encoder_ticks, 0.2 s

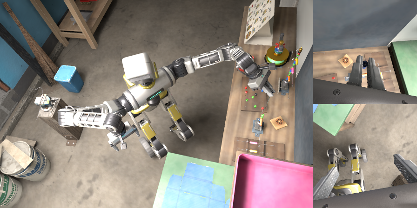R joints -3 131 39 107 -39 103 -141, 298 -272 353, 0 0 -100, 0 -100 0, 110. L joints 112 59 -71 89 -114 97 42, 534 406 378, 66 25 -71, 36 -93 0, 11. Torso joints 264. Base. Camera 863 -241 1388, -52 16 -84, 55 82 -19
2013,3540,2497,3265,1602,3221,449,110,3321,2724,1242,3060,755,3156,2525,11,264,0,0,2048

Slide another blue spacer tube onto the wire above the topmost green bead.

2013,3540,2497,3264,1602,3221,449,110,3318,2729,1242,3066,754,3153,2527,8,264,0,0,2048
